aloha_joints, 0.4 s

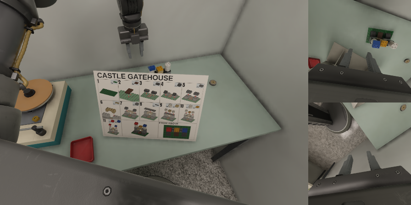R joints 155 45 -124 126 -80 44 -110, 379 -329 405, 0 0 -100, 100 2 0, 43. L joints 112 16 -123 71 -71 29 -7, 631 222 226, 0 0 -100, 49 -87 0, 42. Torso joints 741. Base. Camera 120 17 626, 56 13 -82, 23 -97 0
[1.963, 0.275, -2.153, 1.242, -1.247, 0.499, -0.116, 0.38, 2.706, 0.793, -2.159, 2.194, -1.394, 0.767, -1.922, 0.39, 0.741, 0.000, 0.000, 0.000]

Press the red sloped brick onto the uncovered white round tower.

[2.061, 0.399, -2.136, 1.405, -1.298, 0.504, -0.163, 0.38, 2.705, 0.793, -2.160, 2.193, -1.395, 0.765, -1.924, 0.39, 0.741, 0.000, 0.000, 0.000]
